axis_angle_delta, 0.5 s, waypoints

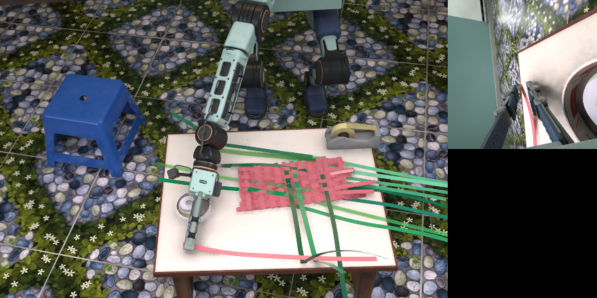R 897 -305 32, 85 -22 -49, -52 -17 -83, 20. Camera 1719 -127 1312, -66 -6 -75, -1 100 -7

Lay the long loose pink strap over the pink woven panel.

position: 0.0 0.0 0.0; rotation: 0.52 -0.32 0.79 0.1; gripper: 0.1
